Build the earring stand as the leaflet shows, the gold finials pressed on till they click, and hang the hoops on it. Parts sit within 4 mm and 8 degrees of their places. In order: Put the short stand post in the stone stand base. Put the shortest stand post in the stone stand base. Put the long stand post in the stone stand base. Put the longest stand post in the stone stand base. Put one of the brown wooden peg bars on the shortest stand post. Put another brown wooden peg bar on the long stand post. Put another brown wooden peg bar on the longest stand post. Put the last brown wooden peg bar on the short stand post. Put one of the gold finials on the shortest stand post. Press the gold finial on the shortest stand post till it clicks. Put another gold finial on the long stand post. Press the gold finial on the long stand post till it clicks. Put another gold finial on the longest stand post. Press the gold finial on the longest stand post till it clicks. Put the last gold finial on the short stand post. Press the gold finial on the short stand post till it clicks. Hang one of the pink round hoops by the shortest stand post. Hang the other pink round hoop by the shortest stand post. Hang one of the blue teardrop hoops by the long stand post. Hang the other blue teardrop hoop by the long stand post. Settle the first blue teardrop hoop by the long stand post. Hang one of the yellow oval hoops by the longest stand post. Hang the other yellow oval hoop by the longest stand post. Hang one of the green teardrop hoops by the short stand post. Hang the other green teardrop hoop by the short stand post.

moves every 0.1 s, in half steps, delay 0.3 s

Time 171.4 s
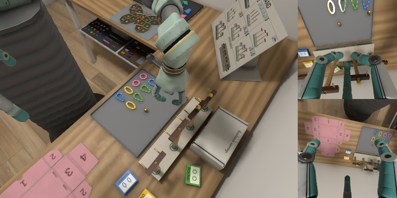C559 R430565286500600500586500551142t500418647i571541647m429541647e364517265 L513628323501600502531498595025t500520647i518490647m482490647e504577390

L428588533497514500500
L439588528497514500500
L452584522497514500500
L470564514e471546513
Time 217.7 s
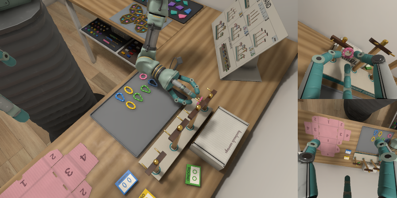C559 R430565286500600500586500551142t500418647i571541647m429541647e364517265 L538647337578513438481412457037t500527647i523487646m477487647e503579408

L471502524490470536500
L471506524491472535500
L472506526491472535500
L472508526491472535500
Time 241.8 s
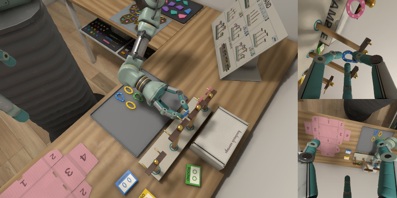C559 R430565286500600500586500551142t500418647i571541647m429541647e364517265 L524637314576512437559448562032t500524647i521488647m479488647e499589404

L450516534532514520500
L448524532534514523500
L446528530537514523500
L443530530536514524500
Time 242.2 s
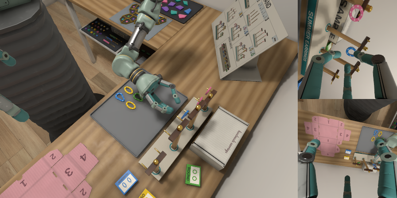C559 R430565286500600500586500551142t500418647i571541647m429541647e364517265 L516638320572524435566446553037t500527647i523486646m477487647e500585409

L443532533537514526500
L442532531537512526500
L440532533537510526500
L439530531537510526500e510480488
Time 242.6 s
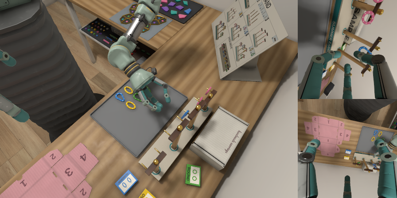C559 R430565286500600500586500551142t500418647i571541647m429541647e364517265 L507644325562546437576446536037t500527647i523486646m477487647e502580412

L438530532537510529500
L439528531537510529500
L436526531537510529500
L436522531537510529500
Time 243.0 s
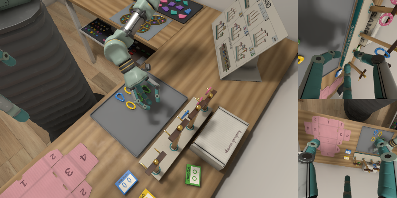C559 R430565286500600500586500551142t500418647i571541647m429541647e364517265 L498650331550567445586452520037t500527647i523486646m477487647e503577413

L435518532537508529500
L436514534537508529500
L435510532537508529500
L435504532537508529500
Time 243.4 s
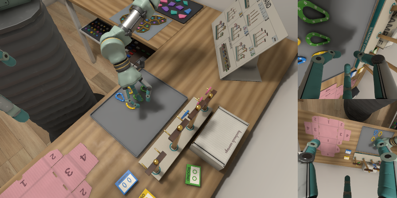C559 R430565286500600500586500551142t500418647i571541647m429541647e364517265 L487656337535584459593464506037t500527647i523486646m477487647e505574410

L433500534536508527500
L435494535534510528500
L433492537533510527500
L437492535529510525500
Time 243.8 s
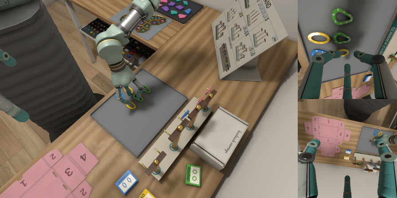C559 R430565286500600500586500551142t500418647i571541647m429541647e364517265 L477658343519595477598479495037t500527647i523486646m477487647e506573406

L442494531525510521500
L461496522
L478496512
hold
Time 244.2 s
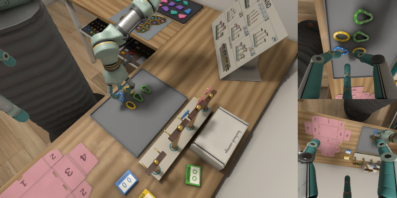C559 R430565286500600500586500551142t500418647i571541647m429541647e364517265 L466657349504600494599495487037t500527647i523486646m477487647e506571401

hold
hold
L499518501
L499536501
L499550501
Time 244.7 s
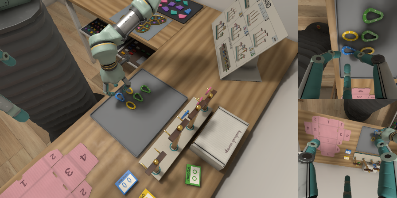C559 R430565286500600500586500551142t500418647i571541647m429541647e364517265 L462657352500600499599500485037t500527647i523486646m477487647e506572400

L499548501501500499500
L497540500
L497530500
L497516500500500500500
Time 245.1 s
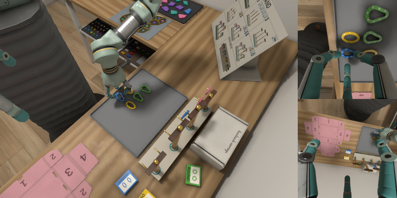C559 R430565286500600500586500551142t500418647i571541647m429541647e364517265 L463663352500600499599500485037t500527647i523486646m477487647e505574399

hold
hold
hold
L499498501t500495500i497502501m505503500
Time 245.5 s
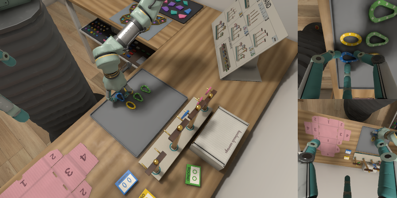C559 R430565286500600500586500551142t500418647i571541647m429541647e364517265 L463668351500600500599500485037t500527647i523486646m477487647e504578398

hold
Lt500495500i496503500m505503500
Lt500499499i499501499m502501499
Lt500496498i495503497m506503497
Lt500495498i492505497m508505496
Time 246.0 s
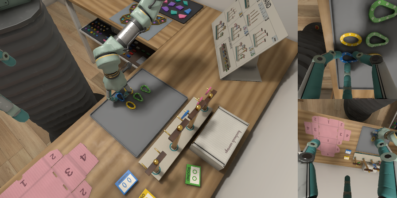C559 R430565286500600500586500551142t500418647i571541647m429541647e364517265 L463668352500600500599500485031t500523647i521487647m480489647e504578398

Lt500496499i494504498m506503497
Lt500497499i495503498m506503498
Li494503498
hold
hold
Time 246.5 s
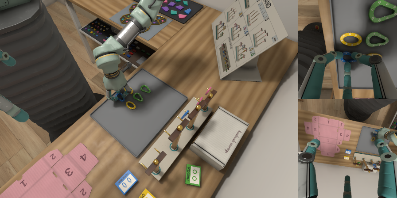C559 R430565286500600500586500551142t500418647i571541647m429541647e364517265 L463668352500600500599500485025t500520646i519490646m482490646e504577398

L499488501
L501478499499502499500
L512462489496504496500
L526454479489506491500
L551454464482508484500
L576460455476508476500t500498499i498501499m503503498e511468517
L590468450472506472500
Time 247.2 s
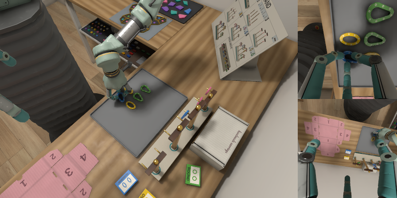C559 R430565286500600500586500551142t500418647i571541647m429541647e364517265 L463666351501600499599499484023t500520646i517491645m484490646e505576399

L594472452469504469500
L591474460467500470500t500498500i499500500m502502499
L586472467466498469500i499500499
L580470475466496469500
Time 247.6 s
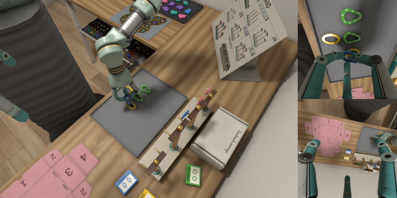C559 R430565286500600500586500551142t500418647i571541647m429541647e364517265 L474659344511599487597486481023t500521646i516491645m484490646e506571402

L575468481466496466500
L570466485466496466500
L566464489466494466500
L563462492468494467500
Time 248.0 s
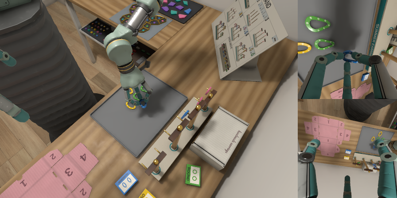C559 R430565286500600500586500551142t500418647i571541647m429541647e364517265 L490655337527591469593467486023t500521646i516491645m484490646e507569408

L560462494468494467500
L557462497466494466500
L554462500466492466500
L552460501466492466500
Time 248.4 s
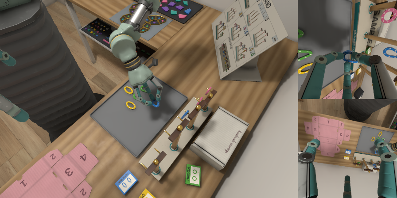C559 R430565286500600500586500551142t500418647i571541647m429541647e364517265 L502649334544577454586448497023t500521646i516491645m484490646e506569414

L551458500466492466500
L551460500466494466500
L550464498468494467500
L548466497469492466500
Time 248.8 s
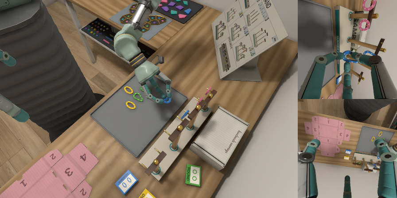C559 R430565286500600500586500551142t500418647i571541647m429541647e364517265 L512643333559557443575434511023t500521646i516491645m484490646e505570419

L547470492469492466500e495528483
L544476489472494469500
L540482485476496473500
L527488489484496482500
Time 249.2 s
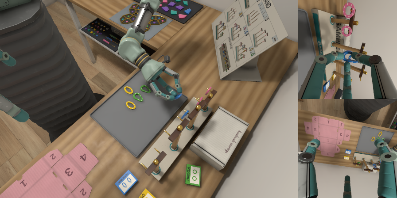C559 R430565286500600500586500551142t500418647i571541647m429541647e364517265 L522636332570534437561425527023t500521646i516491645m484490646e503573420

hold
hold
hold
hold
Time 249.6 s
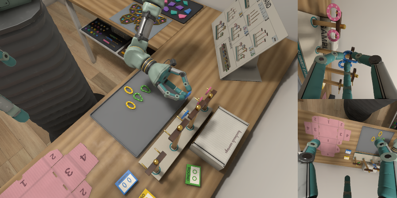C559 R430565286500600500586500551142t500418647i571541647m429541647e364517265 L529633330575513436548422540023t500521646i516491645m484490646e502578417

L502502493497500503500
L506506483494498503500
L515510475493498504500
L521510473
L521508478497498503500
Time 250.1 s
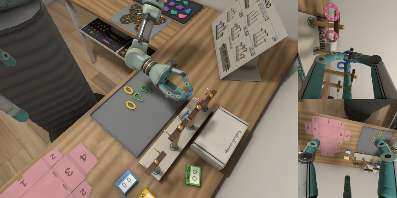C559 R430565286500600500586500551142t500418647i571541647m429541647e364517265 L530633329576511436547422542023t500521646i516491645m484490646e502579416

L515508484
L508510490
L500510497t500498499i499501500
L499508501i499501500m502501499
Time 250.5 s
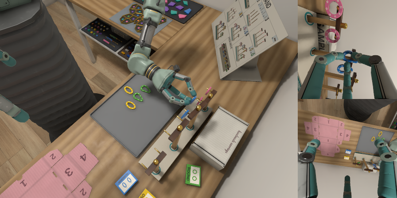C559 R430565286500600500586500551142t500418647i571541647m429541647e364517265 L533635325577511436548424545023t500521646i516491645m484490646e502581413

Lt500499501i501499502m500500502
Lt500498501i499500502m501501502
Lt500497501
Lt500496500i497502500m503502500
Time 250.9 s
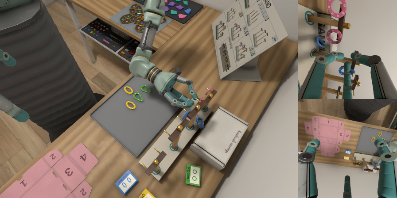C559 R430565286500600500586500551142t500418647i571541647m429541647e364517265 L534637324577511437548425545019t500518645i515491645m486492645e501582411

Lt500495500i496503500m504502500
Lt500495500i496502500m504502500
Lt500502500i502499500m498499500
Lt500502500i502499500m498499500
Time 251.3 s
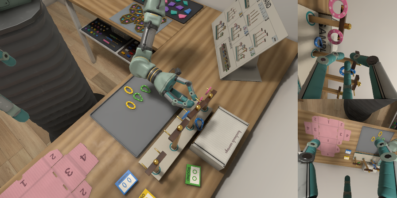C559 R430565286500600500586500551142t500418647i571541647m429541647e364517265 L534638324577511437548425545016t500515646i515491646m487493647e501583411

Li502499500m498499500
Lt500502500i502499500m498499500
hold
Lt500502500m498499500
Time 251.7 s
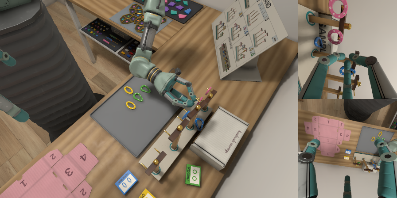C559 R430565286500600500586500551142t500418647i571541647m429541647e364517265 L534638324577511437548425545013t500514646i514492646m488493646e501583411

Lt500502500i502499500
Lt500502500m498499500
Lt500502500i502499500
Lt500503500i502499500m498499500
Li502499500
Lt500503500i502498500m498499500
Lt500503500i502499500
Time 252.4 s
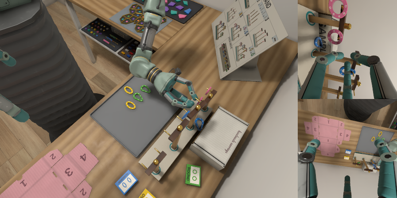C559 R430565286500600500586500551142t500418647i571541647m429541647e364517265 L534638324577511437548425545021t500519646i517490646m485491647e501583411

Lm498499500
Lm498499500
L491496505m498499500
L481494515m498499500
L469492523
L462490529
L459490532
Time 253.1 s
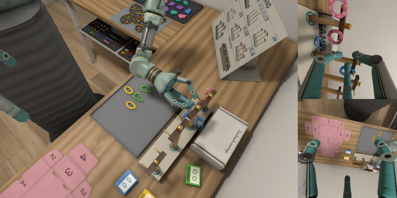C559 R430565286500600500586500551142t500418647i571541647m429541647e364517265 L534637324577511437548425545028t500522646i519489646m482490647e501583411

L462492529
L469494523
hold
hold
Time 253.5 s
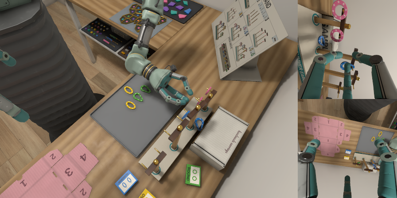C559 R430565286500600500586500551142t500418647i571541647m429541647e364517265 L529637328577511437548425545029t500522646i519489646m480489647e501582415

hold
L496496501t500501500i501499500m499499500
L484494509499498501500t500510500i508495500m492495500
L474494519500496506500t500518500i515491500m485491500
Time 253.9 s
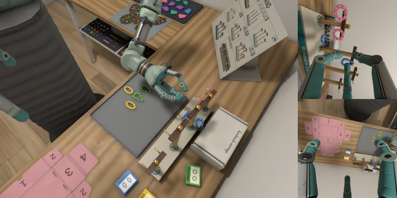C559 R430565286500600500586500551142t500418647i571541647m429541647e364517265 L526636331577511437548425545029t500522646i519489646m480489647e500582417

L469494523498490513500t500524500i521488500m479488500
L472494520498484521500t500526500i524486500m476486500
L477496513496478528500t500527500i525486500m475486500
L483498508497474532500t500523500i522488500m478488500
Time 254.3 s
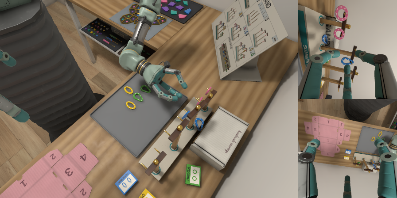C559 R430565286500600500586500551142t500418647i571541647m429541647e364517265 L524636333577512438549426546052t500535647i529483647m471483647e500583418

L484500506497472535500m486492499
L487502506497472535500e502504485
L488506505495472537500
L488508505495472537500
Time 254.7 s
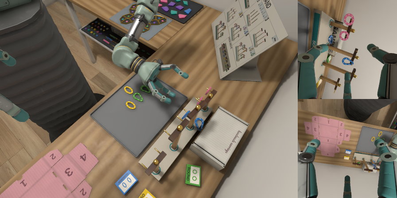C559 R430565286500600500586500551142t500418647i571541647m429541647e364517265 L521636336582524447554435553115t500566647i557468647m443468647e499583419

L486510505495472537500
L486510505497472535500
L486512505497472535500
L487514506495472537500
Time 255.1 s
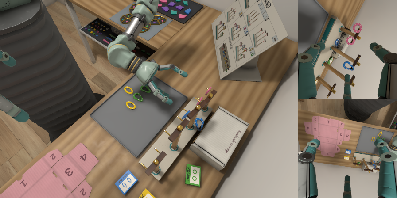C559 R430565286500600500586500551142t500418647i571541647m429541647e364517265 L519638337582541460557448564124t500570647i561465647m439465646e500584417

L485516508495472537500
L485518508495470537500
L484520509495470537500
L484520509495470537500
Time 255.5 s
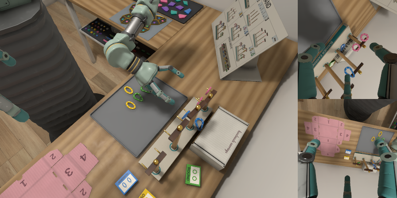C559 R430565286500600500586500551142t500418647i571541647m429541647e364517265 L517641338577557472555461573124t500570647i561465647m439465646e499585415

L483522511495472537500
L483524511495472537500
L481526512495472537500
L481526512495472537500
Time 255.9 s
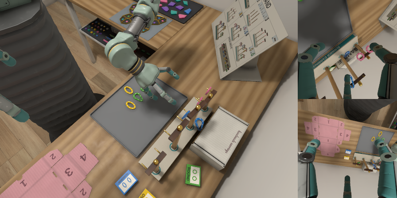C559 R430565286500600500586500551142t500418647i571541647m429541647e364517265 L515646340567572483549473583124t500570647i561465647m439465646e499586413

L480526513495472537500
L480528513495472537500
L478530515495472537500
L478530515494472535500
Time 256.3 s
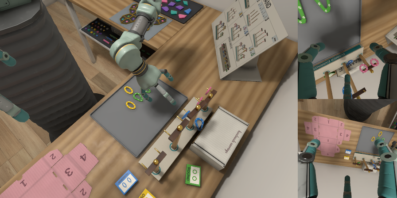C559 R430565286500600500586500551142t500418647i571541647m429541647e364517265 L512651342553584491539485591124t500570647i561465647m439465646e500585413

L481532515495472537500
L482532513495472537500
L485532511495474537500
L487530509494474535500
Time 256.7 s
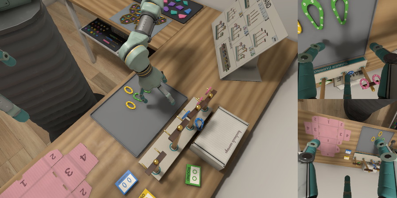C559 R430565286500600500586500551142t500418647i571541647m429541647e364517265 L508657344535594496526494596124t500570647i561465647m439465646e500585413

L491524505494476532500
L494520503496480528500
L496512501496486520500
hold
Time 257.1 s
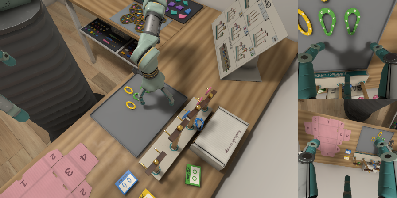C559 R430565286500600500586500551142t500418647i571541647m429541647e364517265 L505663346515599498511500599124t500570647i561465647m439465646e500584415

hold
hold
Li500499500
Lt500507498i506496498m494497499
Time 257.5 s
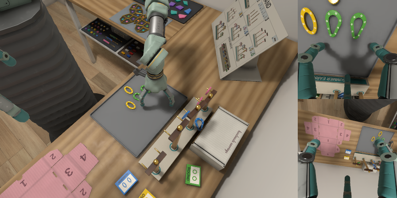C559 R430565286500600500586500551142t500418647i571541647m429541647e364517265 L505665346504600497503503600124t500570647i561465647m439465646e500584415

Lt500520493i517490494m483490494
Lt500529488i528484487m472484487
Lt500530484i529483484m471483484
Li520488486m480488486
Lt500511491m490494492
hold
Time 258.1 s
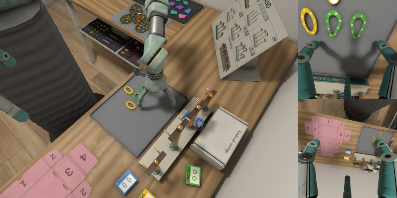C559 R430565286500600500586500551142t500418647i571541647m429541647e364517265 L505665346504600497503503600142t500588641i575456642m425457642e500584415

hold
L513498488
L529498476
L544498462
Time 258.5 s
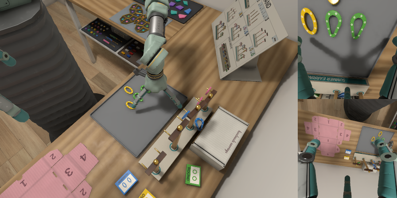C559 R430565286500600500586500551142t500418647i571541647m429541647e364517265 L505665346504600497503503600142t500608628i594445629m404445629e500584415

L551498459
L553498457
L553498457
L552498456
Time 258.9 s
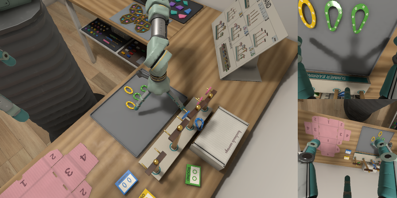C559 R430565286500600500586500551142t500418647i571541647m429541647e364517265 L509665343504600497503503600142t500609627i594445629m404445628e500585412

L550498457
L538502468
L525506480
L510510491
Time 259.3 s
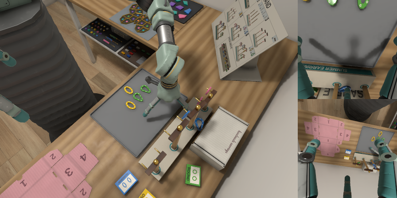C559 R430565286500600500586500551142t500418647i571541647m429541647e364517265 L518666336504600497503503600142t500609627i594445629m404445628e500587404

L502510496
L497508503
L491506505
L485502511
